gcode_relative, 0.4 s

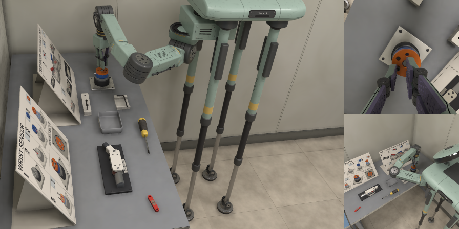R 568 -99 113, 0 0 -100, 84 54 0, 16. Base. Camera 815 1570 1075, -28 -76 -59, -96 27 11

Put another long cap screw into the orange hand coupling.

G91 G1 X27.0 Y51.8 Z5.4 A-0.1 B0.0 C34.0 S16.0
